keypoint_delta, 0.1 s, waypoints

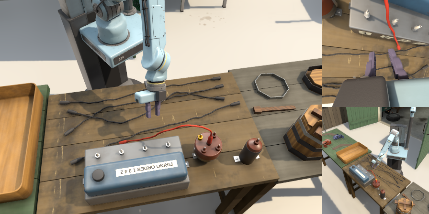R -15 774 523, 0 83 -56, -83 -31 -47, 28. Base. Camera 923, 0 82 58, 100 0 0

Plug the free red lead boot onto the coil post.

R433527480491512525504508510 B500500500
